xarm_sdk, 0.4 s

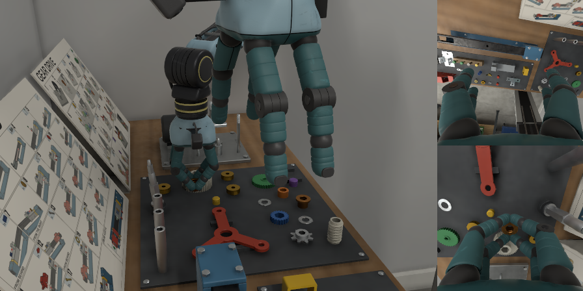R 454 -237 905, 0 0 -100, 99 -14 0, 0, tips 19 -6 130, 19 6 130, -19 5 130, -19 -7 130. L 489 164 1156, 0 0 -100, 0 -100 0, 112, tips 19 66 131, 19 -66 131, -19 -66 131, -19 66 131. Base. Camera 627 473 1286, -28 -88 -39, -95 31 -2
right.set_servo_cartesian([454.4, -236.7, 905.0, 179.8, -0.1, 81.7])
right.set_gripper_position(0)
right.move_thumb(19.3, -5.8, 129.7)
right.move_index(18.6, 6.4, 129.7)
right.move_middle(-18.6, 5.4, 129.9)
right.move_ring(-18.6, -6.6, 130.0)
left.set_servo_cartesian([489.4, 164.0, 1155.6, 180.0, 0.2, 0.0])
left.set_gripper_position(850)
left.move_thumb(18.6, 66.1, 131.0)
left.move_index(18.6, -66.1, 131.0)
left.move_middle(-18.6, -66.1, 131.0)
left.move_ring(-18.6, 66.2, 131.0)
base.move(0.0, 0.0, 0.0)

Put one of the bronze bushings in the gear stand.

right.set_servo_cartesian([397.2, -302.3, 954.6, 179.6, -0.2, 81.1])
right.move_thumb(18.8, 0.6, 126.8)
right.move_index(18.6, -4.1, 124.8)
right.move_middle(-18.6, -4.6, 124.3)
right.move_ring(-18.6, 4.3, 124.8)
left.set_servo_cartesian([488.7, 163.4, 1156.0, 180.0, 0.0, 0.0])
base.move(0.1, 0.1, 0.0)
